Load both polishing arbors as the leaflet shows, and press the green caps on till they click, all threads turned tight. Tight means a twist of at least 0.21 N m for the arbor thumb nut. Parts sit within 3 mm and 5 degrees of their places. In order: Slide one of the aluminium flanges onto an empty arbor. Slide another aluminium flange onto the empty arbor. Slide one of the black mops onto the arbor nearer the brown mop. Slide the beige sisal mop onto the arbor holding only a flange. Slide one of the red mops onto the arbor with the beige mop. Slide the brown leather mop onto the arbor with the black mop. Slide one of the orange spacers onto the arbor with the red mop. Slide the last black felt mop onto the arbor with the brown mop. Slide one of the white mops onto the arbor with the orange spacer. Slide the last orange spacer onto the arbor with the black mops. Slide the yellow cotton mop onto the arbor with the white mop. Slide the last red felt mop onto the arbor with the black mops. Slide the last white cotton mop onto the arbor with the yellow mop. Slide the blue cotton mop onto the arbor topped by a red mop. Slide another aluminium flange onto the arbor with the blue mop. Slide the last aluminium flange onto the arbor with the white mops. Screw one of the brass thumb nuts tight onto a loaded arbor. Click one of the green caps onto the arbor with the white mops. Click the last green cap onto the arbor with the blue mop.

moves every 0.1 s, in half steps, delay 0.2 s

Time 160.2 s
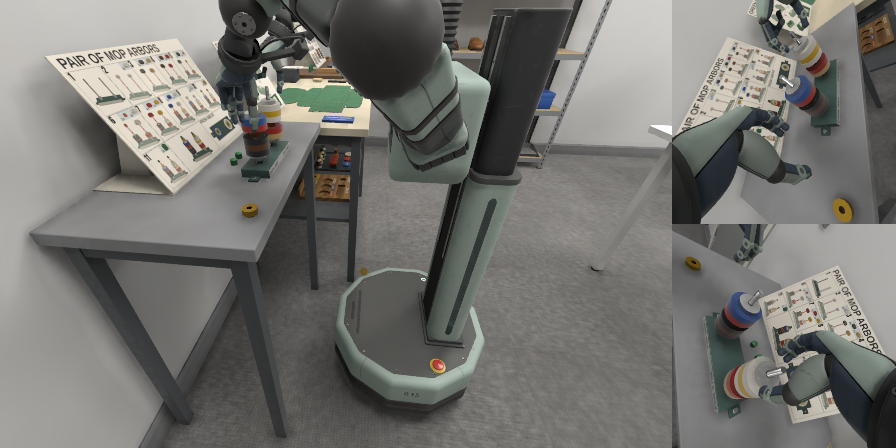C535 R453540451501600500412500452048t513510604i520570605m505570605r492534555e517487517 L454542390499600501562501422055t513495604i519427605m505427605r492466555e507504317

L505582443498492500500
L503576457498494500500
L503566471
L503544488
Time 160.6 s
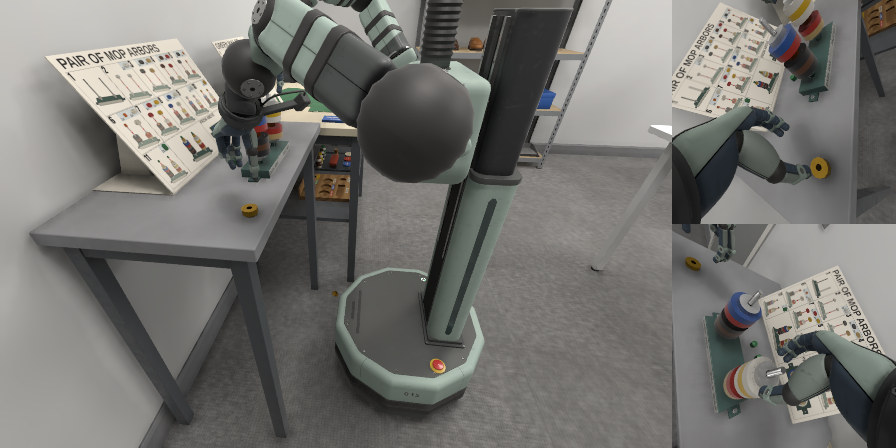C535 R453540451501600500412500452048t513510604i520570605m505570605r492534555e517487517 L454559376500600500567500426055t513495604i519427605m505427605r492466555e513519307

L502524496
hold
L502500502
hold
